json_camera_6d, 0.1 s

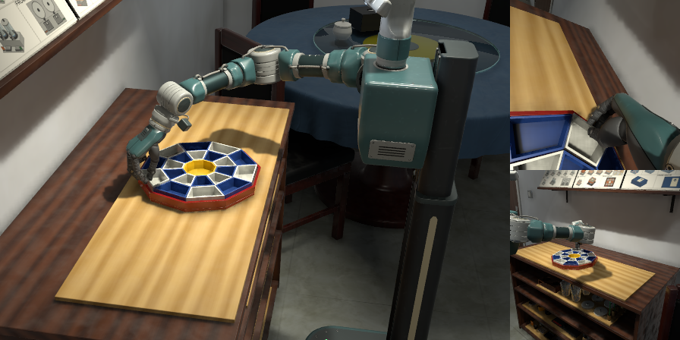R -285 19 1740, 2 86 51, -88 26 -40, 0, tips 14 41 124, 23 54 125, 5 54 125, -10 43 56, -22 41 51. Base. Camera 944, 3 -87 -49
{"arm": {"position": [-0.285, 0.019, 1.740], "rotation": [0.481, 0.440, -0.758, -0.876, 0.265, -0.403], "gripper": 0.000, "thumb": [0.014, 0.041, 0.124], "index": [0.023, 0.054, 0.125], "middle": [0.005, 0.054, 0.125], "ring": [-0.010, 0.043, 0.056], "little": [-0.022, 0.041, 0.051]}, "base": [0.000, 0.000, 0.000]}

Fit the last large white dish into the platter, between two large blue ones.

{"arm": {"position": [-0.284, 0.020, 1.741], "rotation": [0.482, 0.441, -0.757, -0.876, 0.268, -0.401], "gripper": 0.000, "thumb": [0.014, 0.041, 0.124], "index": [0.023, 0.055, 0.125], "middle": [0.005, 0.054, 0.125], "ring": [-0.010, 0.043, 0.056], "little": [-0.022, 0.041, 0.051]}, "base": [0.000, 0.000, 0.000]}
